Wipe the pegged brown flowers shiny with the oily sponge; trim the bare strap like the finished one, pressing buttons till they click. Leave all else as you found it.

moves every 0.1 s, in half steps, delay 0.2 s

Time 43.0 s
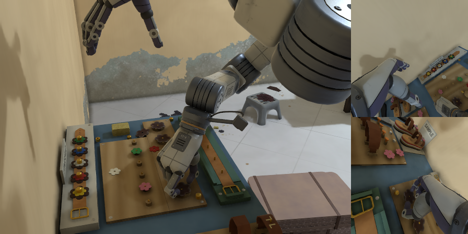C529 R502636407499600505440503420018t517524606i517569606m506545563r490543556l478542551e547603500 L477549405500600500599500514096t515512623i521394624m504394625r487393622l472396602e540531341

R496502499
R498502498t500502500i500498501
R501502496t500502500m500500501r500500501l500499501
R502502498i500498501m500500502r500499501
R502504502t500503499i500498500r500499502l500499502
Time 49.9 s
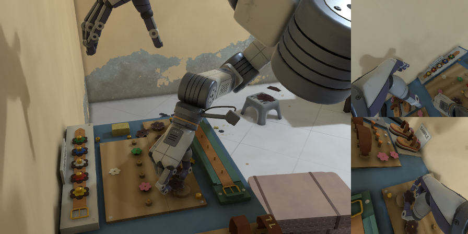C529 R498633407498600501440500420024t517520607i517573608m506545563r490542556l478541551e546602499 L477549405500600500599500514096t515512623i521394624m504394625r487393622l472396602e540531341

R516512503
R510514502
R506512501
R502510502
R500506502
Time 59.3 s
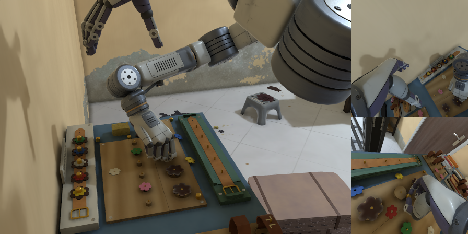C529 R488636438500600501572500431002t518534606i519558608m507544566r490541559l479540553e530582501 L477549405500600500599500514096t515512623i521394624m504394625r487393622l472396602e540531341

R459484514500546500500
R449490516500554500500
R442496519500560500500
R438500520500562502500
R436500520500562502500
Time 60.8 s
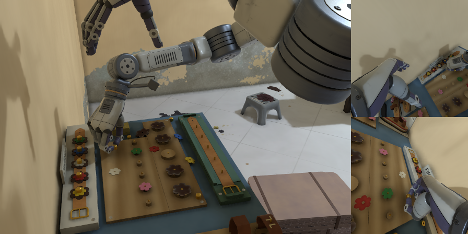C529 R456636448500600499456499410001t517534606i518557608m507544565r490542558l478541553e534584512 L477549405500600500599500514096t515512623i521394624m504394625r487393622l472396602e540531341

R500506500m500500502r500500502
R500502500
hold
hold
hold
R500500500500502500500
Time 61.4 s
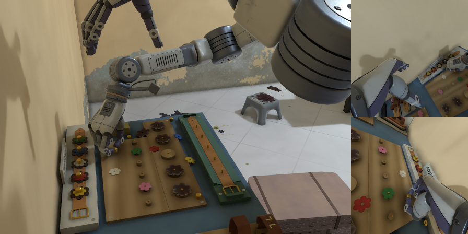C529 R456637448500600500455499411002t517534606i518557608m507544567r490542560l478541554e534585512 L477549405500600500599500514096t515512623i521394624m504394625r487393622l472396602e540531341

R500504500
R500508500502502498500
R500508500
R500506500
R500506500
hold
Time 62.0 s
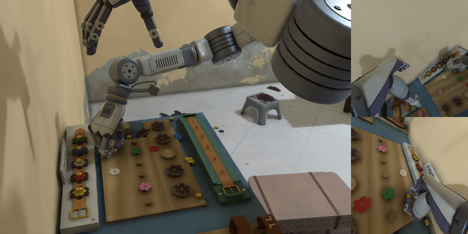C529 R456639448500600500454501411002t517534606i518557608m507544567r490542560l478541554e534585512 L477549405500600500599500514096t515512623i521394624m504394625r487393622l472396602e540531341

hold
Rm500500501
Rt500501500i500499500
Rt500499500i500501500m500500499
Rt500497500i500503500m500500499
Rt500495501i499505500
Rt500492501i499509499m500500503r500500502l500500502
Rt500497500i499509500m500500505r500498503
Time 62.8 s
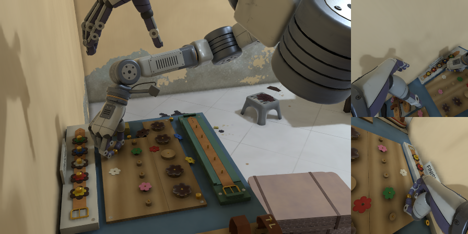C529 R456639448500600500454501411004t517532606i518559608m507544567r490542560l478541554e534585511 L477549405500600500599500514096t515512623i521394624m504394625r487393622l472396602e540531341

Rm500500506r500498503
Ri500501500r500499503l500500502
R500492500i500499500m500500503
R500484502500498500500i500498500r500500502
R503476507498488500500r500500502l501500501
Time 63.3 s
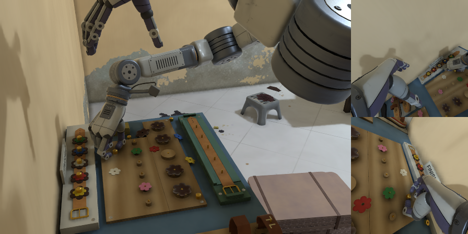C529 R456639448500600500454501411013t517528607i517568608m507544573r490540563l478541556e534585511 L477549405500600500599500514096t515512623i521394624m504394625r487393622l472396602e540531341

R510476514498476500500
R518482527496464499500
R526488539496454497500l500499501
R532494550494444497500
R535498557494436499500
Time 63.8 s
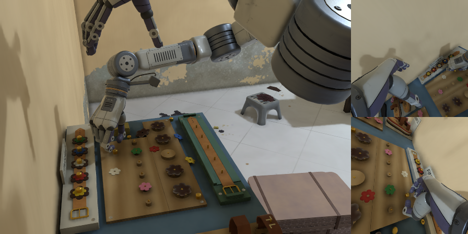C529 R458634452500600499472499404012t517528607i517566608m507544574r490540566l479541558e534583514 L477549405500600500599500514096t515512623i521394624m504394625r487393622l472396602e540531341

R537500559494434499500
R539500559494434499500
R536500555494440499500
R531502548494446499500
R524504536496458499500
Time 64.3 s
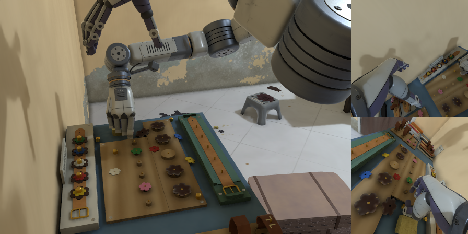C529 R468633466503600494526494404011t517528607i517566608m507544574r490540566l478540559e533580516 L477549405500600500599500514096t515512623i521394624m504394625r487393622l472396602e540531341

R518504527498468500500
R511506518498478500500
R507508509498486500500
R503508505
R502506502
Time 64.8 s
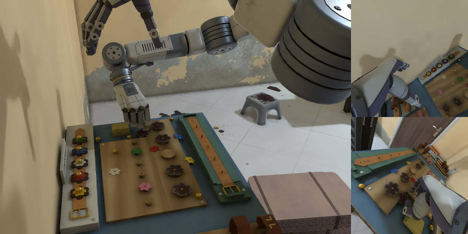C529 R473634473504600492552491415011t517528607i517566608m507544574r490540566l478540559e531578515 L477549405500600500599500514096t515512623i521394624m504394625r487393622l472396602e540531341

hold
hold
hold
Rt499491501i499509500
R500504500502500500500t498488501i499511500
R500508500i499510500
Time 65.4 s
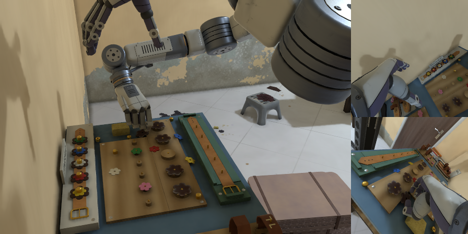C529 R473635474505600492555491417014t517527607i517567608m507544574r490540566l478540559e531578514 L477549405500600500599500514096t515512623i521394624m504394625r487393622l472396602e540531341

R500510498t499495500
R500512500500500498500t500499499
R500512500
R500510500
R500508500
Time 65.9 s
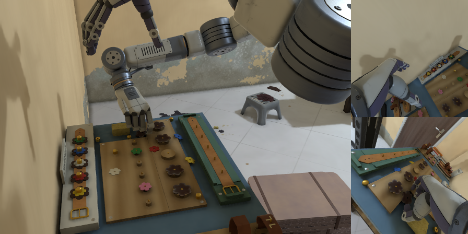C529 R473638474505600493555491417028t516517607i516577608m507544574r490540566l478540559e531579513 L477549405500600500599500514096t515512623i521394624m504394625r487393622l472396602e540531341

R500508500
R500508500
R500508500
hold
R500500500
